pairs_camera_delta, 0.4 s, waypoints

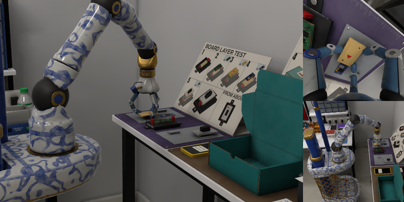R -15 51 1943, 0 97 25, -45 -22 86, 49, tips 0 -36 138, 27 16 135, -26 16 134. Camera 558, 1 -97 -25

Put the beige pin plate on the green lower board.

position x=+0 y=-19 z=-4 grip=-3 thumb thumb_x=+0 thumb_y=+2 thumb_z=-1 index index_x=-1 index_y=-1 index_z=+0 middle middle_x=-1 middle_y=-1 middle_z=+0
